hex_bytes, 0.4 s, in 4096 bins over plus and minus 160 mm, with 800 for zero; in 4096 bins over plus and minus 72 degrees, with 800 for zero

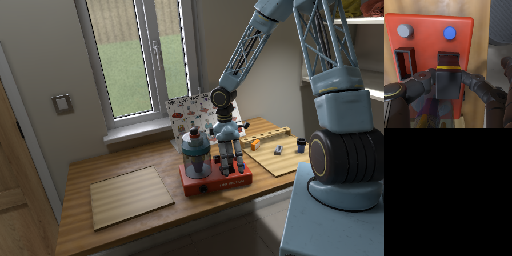R 87 573 965, -1 100 1, 16 1 -99, 29, tips 0 -27 175, 30 95 176, 0 26 177, -30 95 176. Base. Camera 699, -4 40 92, 99 10 0

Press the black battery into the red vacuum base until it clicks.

8037F68A3800800800E878008367E48008008008007AE7C0800800800800800800
